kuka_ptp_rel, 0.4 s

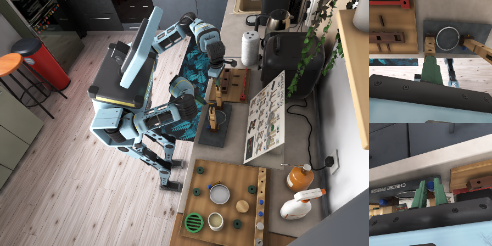R joints 115 -16 -110 102 -122 95 -49, 390 110 939, 65 -11 -76, 16 99 0, 16. L joints 132 23 -95 90 110 -93 -133, 491 87 1133, 0 0 -100, -34 -94 0, 0. Torso joints 458. Base. Camera 570 -783 2028, -21 55 -81, 98 12 -17

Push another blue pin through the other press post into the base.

R: PTP_REL {A1 0.35, A2 1.54, A3 -0.41, A4 -0.28, A5 -0.39, A6 -1.35, A7 -1.33}
R: GRIP(0.0)
L: PTP_REL {A1 -1.42, A2 0.47, A3 -0.41, A4 1.04, A5 -1.32, A6 1.16, A7 0.33}
L: GRIP(0.3)
